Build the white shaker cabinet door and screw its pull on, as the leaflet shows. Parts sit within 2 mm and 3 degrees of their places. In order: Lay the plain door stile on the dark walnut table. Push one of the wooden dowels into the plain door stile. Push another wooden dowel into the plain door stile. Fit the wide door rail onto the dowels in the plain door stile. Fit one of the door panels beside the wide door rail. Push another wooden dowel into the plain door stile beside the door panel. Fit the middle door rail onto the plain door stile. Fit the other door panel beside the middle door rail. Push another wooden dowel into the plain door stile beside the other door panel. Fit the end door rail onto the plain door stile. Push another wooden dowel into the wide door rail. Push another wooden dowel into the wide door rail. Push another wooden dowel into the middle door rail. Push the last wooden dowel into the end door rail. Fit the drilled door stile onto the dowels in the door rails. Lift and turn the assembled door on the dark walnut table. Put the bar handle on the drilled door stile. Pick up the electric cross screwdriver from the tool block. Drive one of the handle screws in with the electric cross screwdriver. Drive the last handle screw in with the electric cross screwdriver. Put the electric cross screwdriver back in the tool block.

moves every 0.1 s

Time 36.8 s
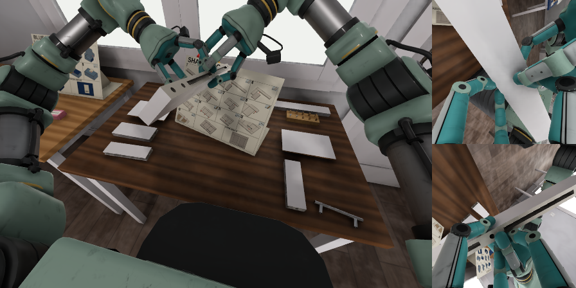C548 R494542339431564466439423479019t500475649i491505635m483497643e572537309 L488549340570560461567427510043t500552646i513485643m490485643e399545322 E513548

Rt502527487i497496496
Rt502527487i496496496m522482481 Li494520493m509524489
Rt502527487
Rt502527487i496497496 Li496520494m507525490
Rt502527487
Rt502527487i496498496 Lt500471494i497520494m506525490
Rt502527487
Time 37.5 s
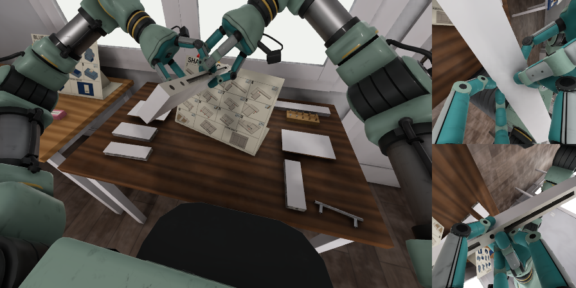C548 R494542339431564466439423479019t500475648i491506635m483497643e573536309 L488549341570560461567427510043t500553646i514486643m490486643e399545322 E513548

Rt502526488i495498496 Li499520494m505526491
R500500497499501500500t501514495i498499498m512491492
R500500498498503499500t500499500i500499500m501500500 Li500521494m504526491
R500501498497506497500t500498500i502500500m499500500
R500501498496508496500t500497500i503501500m498501500
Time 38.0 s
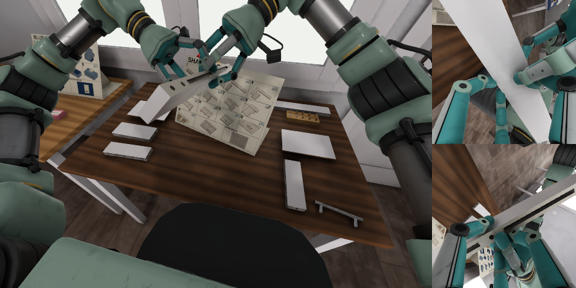C548 R494542339431565467437424483022t500472649i492506635m482498644e573536309 L488549341570560461568427510043t500554646i515488643m490487644e399545322 E513548

R500501498496509496500t500497499i504502500m497501500e500506501
R501500498496509496500t500494499i516507505m493507501
R501500499497509496500t500494499i530511510m489514503
R501500499497509496500t500499499i536513510m493514502 Lm502524492
R501500499497510497500i534511507
